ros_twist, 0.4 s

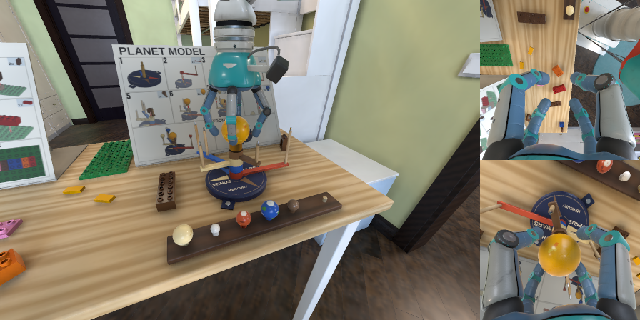R 479 8 120, 0 0 -100, 8 100 0, 62, tips 0 -37 123, 37 0 123, 0 38 123, -38 0 123. L 310 205 315, -1 0 -100, -41 -91 0, 42, tips 0 27 123, 27 0 123, 0 -28 123, -28 0 123. Base. Head 0 31. Camera 168 0 241, 86 0 -51, 0 -100 0

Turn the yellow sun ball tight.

right_twist: {linear: {x: 0.000, y: -0.002, z: 0.001}, angular: {x: 0.01, y: -0.01, z: 2.08}}
right_gripper: {position: 0.062}
right_thumb: {thumb_x: 0.000, thumb_y: 0.000, thumb_z: 0.000}
right_index: {index_x: 0.000, index_y: 0.000, index_z: 0.000}
right_middle: {middle_x: 0.000, middle_y: 0.000, middle_z: 0.000}
right_ring: {ring_x: 0.000, ring_y: 0.000, ring_z: 0.000}
left_twist: {linear: {x: 0.000, y: 0.000, z: 0.000}, angular: {x: 0.00, y: 0.00, z: 0.00}}
left_gripper: {position: 0.042}
left_thumb: {thumb_x: 0.000, thumb_y: 0.000, thumb_z: 0.000}
left_index: {index_x: 0.000, index_y: 0.000, index_z: 0.000}
left_middle: {middle_x: 0.000, middle_y: 0.000, middle_z: 0.000}
left_ring: {ring_x: 0.000, ring_y: 0.000, ring_z: 0.000}
cmd_vel: {linear: {x: 0.000, y: 0.000}, angular: {z: 0.000}}
head: {pan: 0.00, tilt: 0.00}
